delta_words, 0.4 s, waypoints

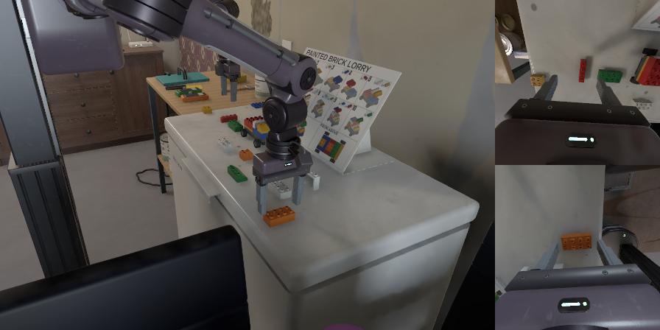R 70 430 647, 0 100 0, -90 0 -43, 75. L -68 379 1287, 0 100 0, 43 0 -90, 76. Base. Camera 475, 0 46 89, 100 0 0

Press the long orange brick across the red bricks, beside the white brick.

R down 1 away 2 tipaway 0 L away 1 tipaway 0 B500500500
